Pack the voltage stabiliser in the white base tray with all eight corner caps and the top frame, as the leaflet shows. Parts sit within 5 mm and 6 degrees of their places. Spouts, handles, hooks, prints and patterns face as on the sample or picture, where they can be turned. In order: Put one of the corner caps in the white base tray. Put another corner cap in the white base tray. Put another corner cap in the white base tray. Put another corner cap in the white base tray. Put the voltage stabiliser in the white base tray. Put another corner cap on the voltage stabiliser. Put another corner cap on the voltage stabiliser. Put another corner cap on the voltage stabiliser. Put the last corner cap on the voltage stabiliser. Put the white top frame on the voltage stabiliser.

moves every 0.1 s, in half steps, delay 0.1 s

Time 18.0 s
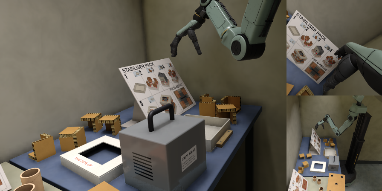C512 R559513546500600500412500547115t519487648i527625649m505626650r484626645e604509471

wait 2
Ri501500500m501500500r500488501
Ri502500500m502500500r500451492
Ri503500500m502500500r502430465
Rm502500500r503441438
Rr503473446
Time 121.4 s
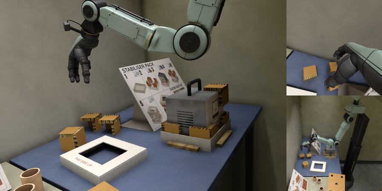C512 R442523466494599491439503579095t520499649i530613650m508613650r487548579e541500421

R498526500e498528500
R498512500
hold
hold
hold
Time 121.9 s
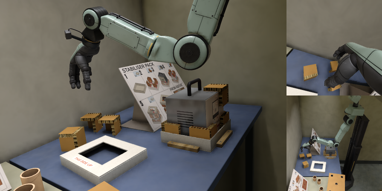C512 R441529466494599491439503579095t520499649i530613650m508613650r487548579e541506421

hold
R499506506500506500500
R500512512498512500500
R499520520498518502500
R501528528498526502500
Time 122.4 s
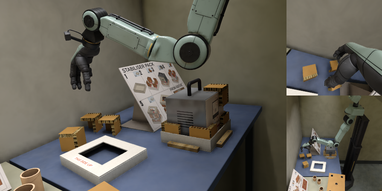C512 R441531468493599491444503583095t520499649i530613650m508613650r487548579e540506422

R500534535496532503500
R498536537496536503500
R500536536498536502500
R500536536499536504500
R500536536499536504500
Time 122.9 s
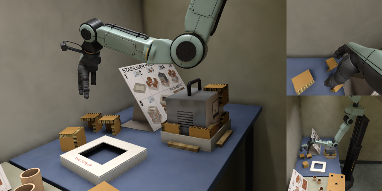C512 R441539476488599491469505595095t520499649i530613650m508613650r487548579e538505423

R500536536499534504500
R500536535501534504500
R500536535501536504500
R498534535499534504500
R499534533498532502500
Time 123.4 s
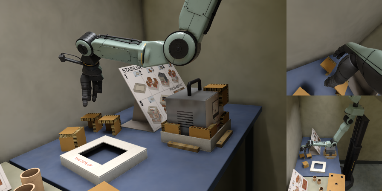C512 R441551488481598495506506600095t520499649i530613650m508613650r487548579e532501427

R498528527500526502500
R499520520500520502500
R500516512500512502500
R501514506502506500500
R500510502
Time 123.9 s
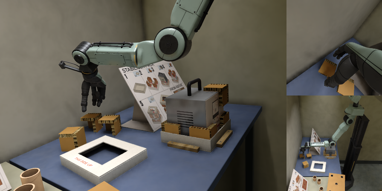C512 R440558494478598499525507596095t520499649i530613650m508613650r487548579e527498429

R500508500500500500500
hold
hold
hold
R498510502t500503500i500497500m500496500
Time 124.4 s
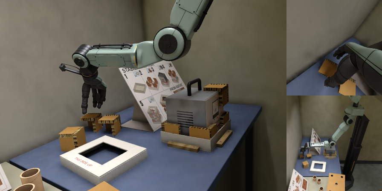C512 R440559494478598499526507596095t520499649i530613650m508613650r487548579e527498429

R499522504500502502500t500507500i500493500m500493500
R499532504t500510500i500490500m500495500
R498536502t500504500i500495500m500495500
R498530502t500504500i500496500m500495500
R500522500t500501500i500499500m500499500
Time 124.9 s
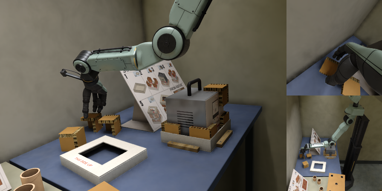C512 R440565495478597499527507596079t520507649i530604650m508607650r487548579e526498430

R500512500t500504500i500498500m500499500r500500498
R500506500t500501500m500498500r500500501
R500502500t500502500m500498500r500500501
Rt500504500i500497500m500497500r500500498
Rt499500500i501500500m500499500r500500501
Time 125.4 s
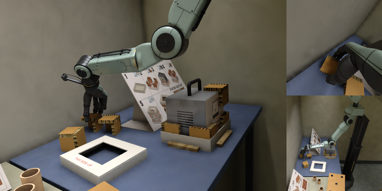C512 R440569495478597499527507596070t520512649i530601650m508602650r487548578e526497430

Rt500499500r500500501
Rt500501500i500498500m500498500
Rt500504500i500495500m500495500
hold
Rt500500499i499500500m501500500
Rt500504500i500499500m500499500r500500498
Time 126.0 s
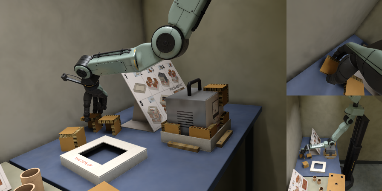C512 R440569495478597499527507596067t520512649i531598650m508599650r487548580e526497430

Rt500505500r500500496
R500498500t500506500i500497500m500497500
R500484500r500500496
R500464500
R502438498r500501497
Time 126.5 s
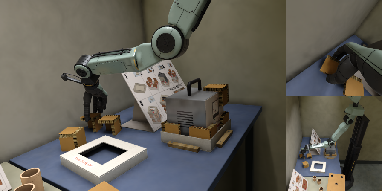C512 R440567495478597499527507596066t519513649i531598650m508599650r487549576e526498430

R504416497500498500500
R508402497
R509396494500496498500
R513394492500494498500
R518394487500494500500
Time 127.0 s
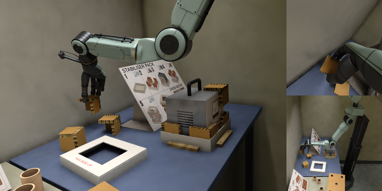C512 R441541494478597499524507597066t519513649i531598650m508599650r487549573e528499429

R526398483500492500500
R535402478498488498500
R548412470498482498500
R558424462500478498500
R571444451500476498500
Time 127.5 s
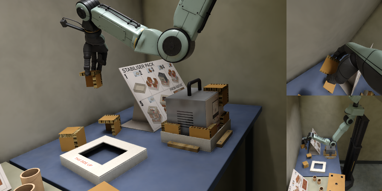C512 R451514487477597496513507599066t519513649i531598650m508599650r487549573e533502427

R580466446500472498500
R588490442500470498500
R590510444498468498500
R594522455498466498500
R596528469498466500500
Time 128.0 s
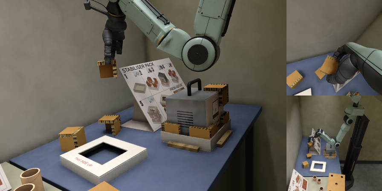C512 R474510472480597491485506599066t519513649i531598650m508599650r487549573e556510418

R599530487500468500500
R600528501500470498500
R587522511500474498500
R574520518500478500500
R570520520500478498500
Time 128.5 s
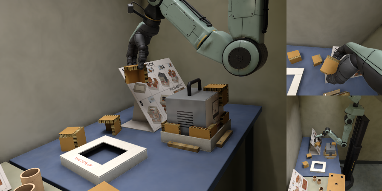C512 R501516471483597485457506590066t519513649i531598650m508599650r487549573e577512406

R567518525500480498500
R566516529500482498500
R566518531500480498500
R567518533500480500500t501505500m499497499r500500499
R565516536500482500500
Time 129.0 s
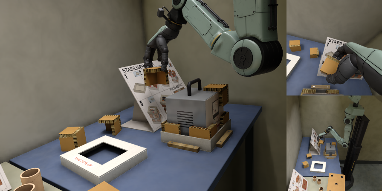C512 R520521478487597481440507580066t519513649i531598650m508599650r487550573e577512402

R567518537502480498500
R574520540502478498500
R577520537500478498500
R577526521500478498500
R567532501500480498500
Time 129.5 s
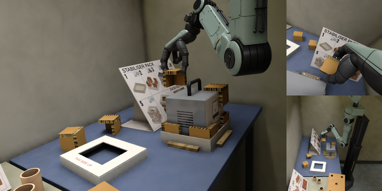C512 R538526487490597480427506568066t520513649i531598650m508598650r487549572e574512408

R540532473
R512526453500496498500
R499516460
R498510476
R500508488
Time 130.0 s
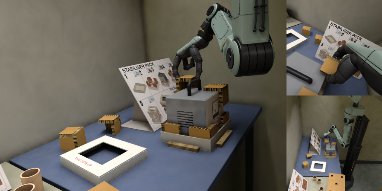C512 R547533481492597479420506560066t520513649i531598650m508598650r487549572e574512401

R501504494
hold
hold
R500502498
R501510496
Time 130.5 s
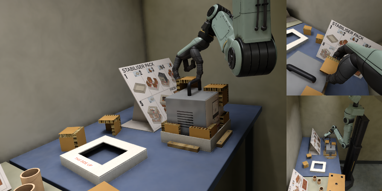C512 R547534479492597479420507560066t520513649i531598650m508598650r487549572e573512398

R503518491498502500500
R502522486496500503500t499505500
R501524484496500503500
R502518486
R500510490
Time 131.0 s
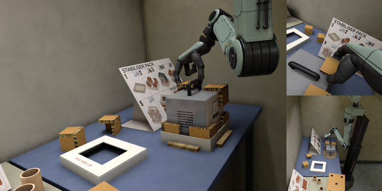C512 R548540476491597476421507560066t519513649i531598650m508598650r487549572e573511394

R501504494
R501502496
R501502496498500500500
hold
hold
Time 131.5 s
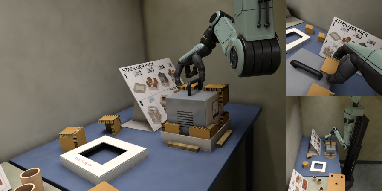C512 R548541475491597476421507561066t519514649i530599650m508599650r487549572e572511392

Rt500502500i500498500m500498500
Rt500499500i500499500m500499500
Ri500501500m500501500
Rt500499500
Rt500499500i500501500m500501500
Rt500498500i500501500m500501500
Rt500493500i500505500m500505500
Rt500489500i500509500m500509500r500499504
Rt501485499i500511500m500511500r500499506
Rr500499506
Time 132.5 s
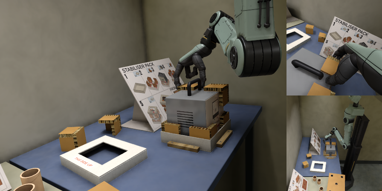C512 R548541474491597476421508560089t519502649i531610650m508610650r487548575e572511392

Rt500496500r500500504
Rt500501501m501501500
R500498500
hold
R499490504
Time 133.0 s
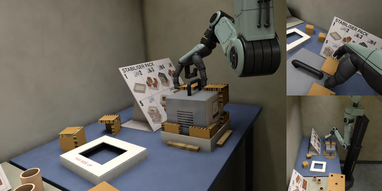C512 R548541474491597476421508560095t519499649i531613650m508613650r487548579e572511392

R498478513
R485462517502502500500
R460446517506504497500
R444448507505506493500
R436464493507508493500
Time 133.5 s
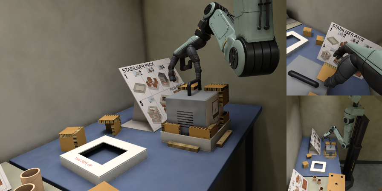C512 R542531478492597478422508562095t520499649i531613650m508613650r487548579e574512397

R434476483507508495500
R436482483507508495500
R438484484507508495500
R438484484507508495500
R436482485507508495500
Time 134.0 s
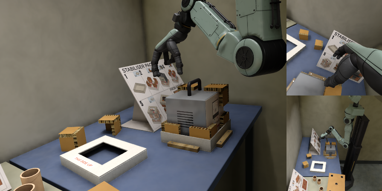C512 R525525474498599485428509569095t520499649i531613650m509613650r487548579e578511397

R436482485505508495500
R438484484505508495500
R438484482505508493500
R434482483505508493500
R428482484507510493500
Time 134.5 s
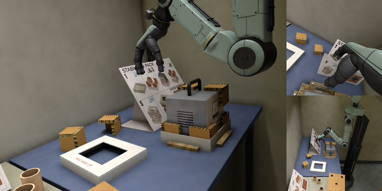C512 R506520469505600492435510576095t520499649i531613650m509613650r487548579e575512408

R426484482507510491500
R420490483506512489500
R412496485508518488500
R410504485508522486500
R413518491508526486500
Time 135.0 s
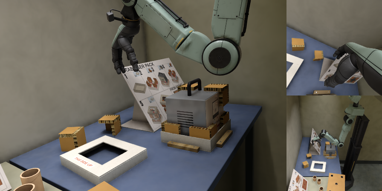C512 R485517465514599497447510584095t520499649i531613650m509613650r487548579e560511415

R421534499508530486500
R438550507508532486500
R454562514506534487500
R467572522504536489500
R478578524504534489500
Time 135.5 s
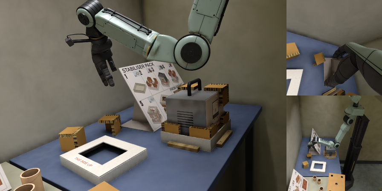C512 R467532467529596496481510598095t520499649i531613650m509613650r487548579e537505419

R486582527502534489500
R489578530503534491500
R489564532501532494500
R487554533501528494500
R487544531499524494500
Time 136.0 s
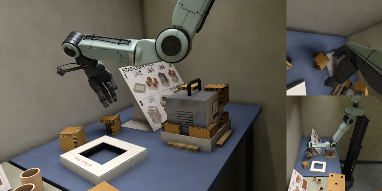C512 R464552475536593487514508599095t520499649i531613650m509613650r487548579e525498425

R489532528499522494500
R492520522499516496500
R496512513500510498500
R499508506500506500500
R499504504
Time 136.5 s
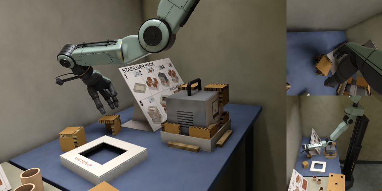C512 R462558480537591481527509596095t520499649i531613650m509613650r487548579e516492430

R498502502500500500500
hold
hold
hold
R502510500t500501500i500498500m500497500
